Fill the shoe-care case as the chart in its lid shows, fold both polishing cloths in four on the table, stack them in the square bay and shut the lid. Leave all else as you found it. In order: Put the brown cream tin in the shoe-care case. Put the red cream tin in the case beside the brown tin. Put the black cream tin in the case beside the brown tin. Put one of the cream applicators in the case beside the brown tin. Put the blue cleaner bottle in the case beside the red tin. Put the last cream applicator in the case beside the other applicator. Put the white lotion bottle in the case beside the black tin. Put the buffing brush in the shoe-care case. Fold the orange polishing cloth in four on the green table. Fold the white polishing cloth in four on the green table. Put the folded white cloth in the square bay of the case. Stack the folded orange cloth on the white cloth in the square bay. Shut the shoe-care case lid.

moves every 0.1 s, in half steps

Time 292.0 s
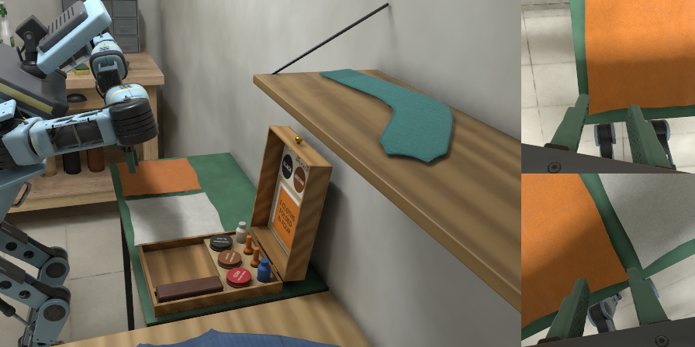C526 R412677606511599500506500400040e431609534 L394677654517598501506500400039e358603724

R499512497501536509500e500502500 L497510503500536500500e490508511
R499512497501534509500 L497510503500536500500
R499510497501534509500 L495512502500534500500
R499512497503536510500 L497514503500534500500
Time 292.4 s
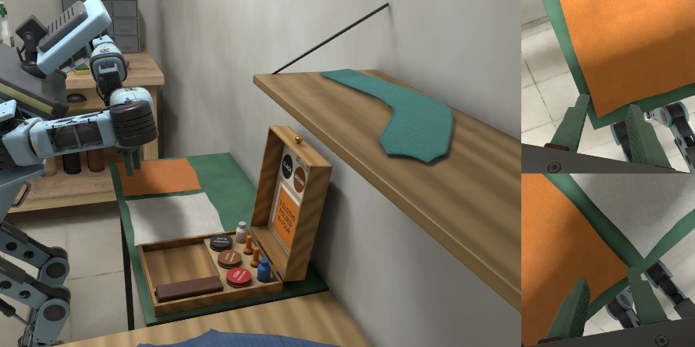C526 R411679605503600499475500403040e432610534 L393680655517598495475499403039e356606727

R499512497504536508500 L497512503500536500500
R499512497504534508500 L497512503500536500500
R497512497504534508500 L497510503503534499500
R497512497504536508500 L497512503503534499500e495508507
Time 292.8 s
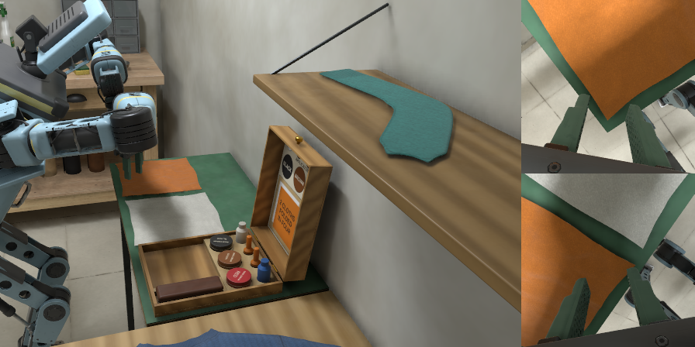C526 R411682605497600501450500414040e432613531 L393682655515598492450500413039e354609729

R499512497505536508500 L495512502500536500500e494510506
R499514497506534506500 L497512503500536500500e493510508
R499516497506534506500 L497514503500536500500e496514505
R498516499506534506500 L497518501500534500500e498514506
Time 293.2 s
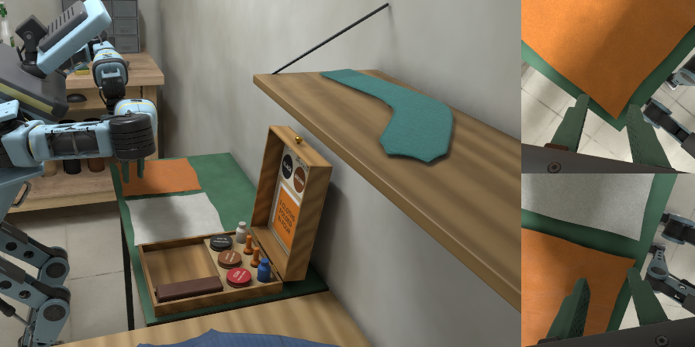C526 R411685604493599507428500430040e432616527 L392685656512598487428500430039e353611731

R496520501507534505500 L497522501500534500500e501516503
R494526504505536504500 L498526499500534500500e504514501
R491530507505534504500e501500504 L497530497500534500500e506518502
R483526513505520504500e492438529 L497526497500526500500
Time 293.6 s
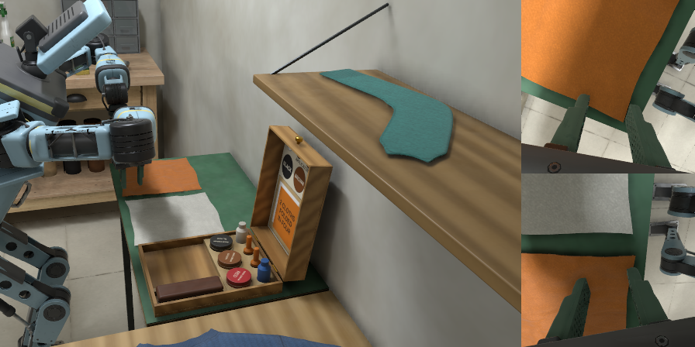C526 R409691605492599512414500449040e432618526 L391691656509598485414500449039e354615731

R490518509504512501500e475376553 L499518497500516500500
R494514504501512503500e457356574 L498514499500512500500
R493514502501512503500e445370589 L500514500500512500500
R503514499502514501500e438392590 L501516498500512500500
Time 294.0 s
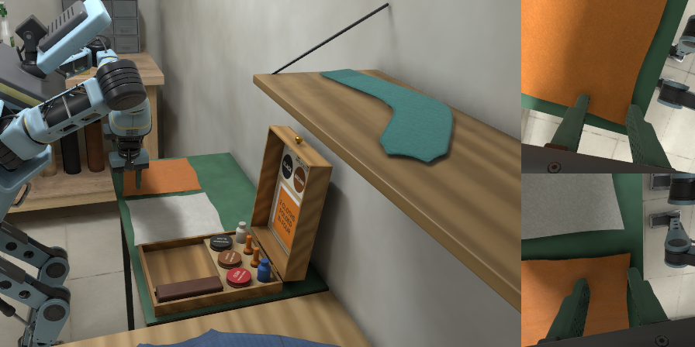C526 R407695607492599515409499459040e424590541 L391695655507598484408500460039e355617731

R506514500503514499500e449430575 L501516498500512500500
R503512503503512499500e468466552 L499514497500510500500
Re484484526 L501506498500506500500
R498502499
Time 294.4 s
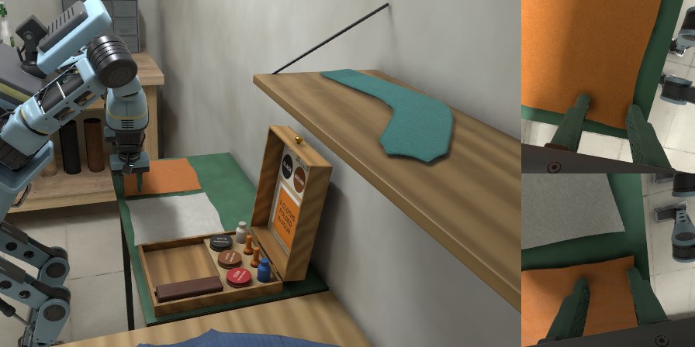C526 R408697607494598517406500466040e416580553 L391697655506598483406500466039e356619731

hold
hold
R504504501 L504504501
R508506503 L506506502
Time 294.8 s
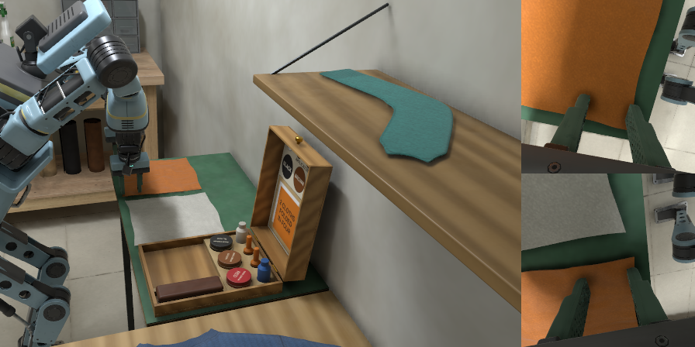C526 R408697607494598517406500466040e416580554 L391697655506598483406500466039e356619731

R506508502 L506508502
R502508501 L502510501
R502508501499500502500 L500510500
R502508501 L500508500
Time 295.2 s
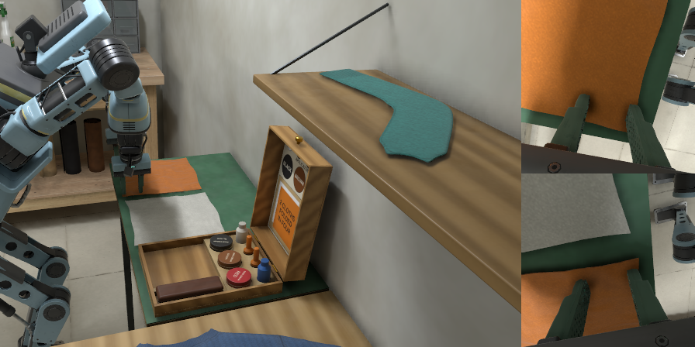C526 R409698607493598516406499466040e417581554 L392699655506598483406500466039e356620731

R502508501
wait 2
R502506501
R500504500500500500496 L500506500500500500497
hold
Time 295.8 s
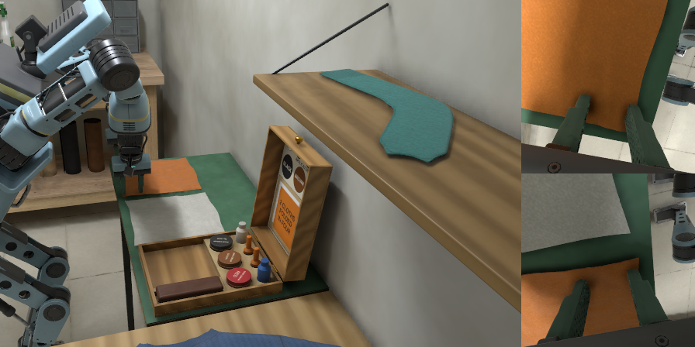C526 R409698607493598516406499466037e417582553 L392699655505598483406499466037e356620731

R502504501501500498497 L502504501501500498497
hold
hold
hold
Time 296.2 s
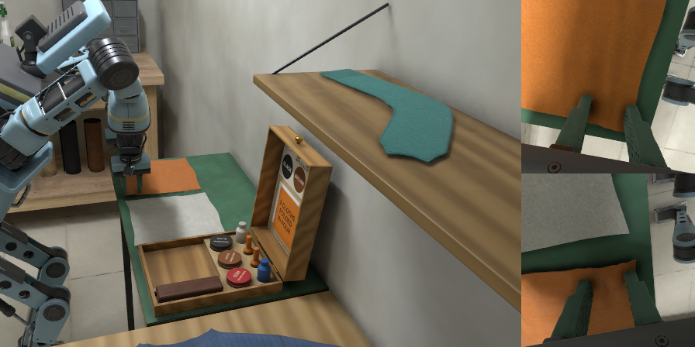C526 R409698607494598516406500466034e417581554 L392699655506598483406500466034e356620730

R502504501500500500497 L502506501500500500497
hold
L502504501500500500497
hold
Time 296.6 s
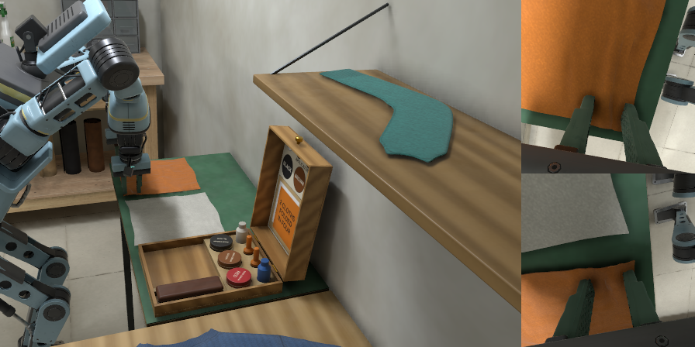C526 R409698607494598516406500466031e417581554 L392699655505598483406499466029e356620731

R502504501500500500495 L502506501501500498497
hold
R504504501500500500497 L501504503500500500497
hold
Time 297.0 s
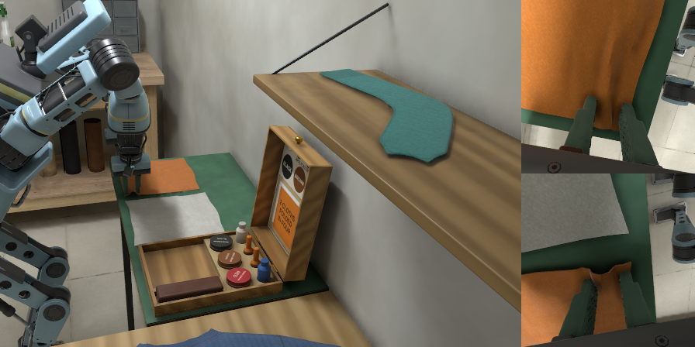C526 R409698607493598516406499466024e417581554 L392699655506598483406500466024e356620731

R504504501501500498497 L504506501500500500497
hold
R502504501500500500497
hold
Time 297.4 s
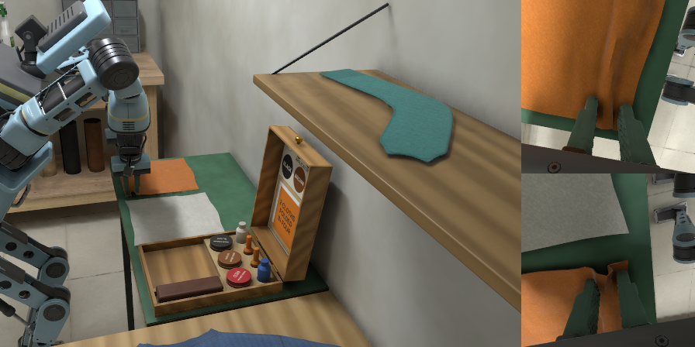C526 R409698607494598516406500466019e417581554 L392699655505598483406499466022e356620731

R502504501500500500497 L502504501503500499494
hold
R502504501500500500497 L500506500500500500500
hold
